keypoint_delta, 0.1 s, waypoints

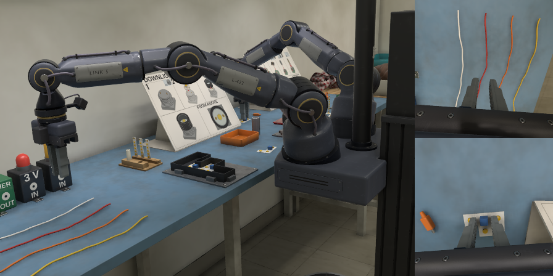R 141 464 1976, 0 100 0, -54 0 -84, 24. L -363 343 1005, 1 100 0, 78 -1 -62, 18. Base. Camera 486, -2 27 96, 100 6 0

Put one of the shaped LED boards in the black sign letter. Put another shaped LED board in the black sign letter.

R501503499499501502500501502 L501500500498500500498500500 B500501500
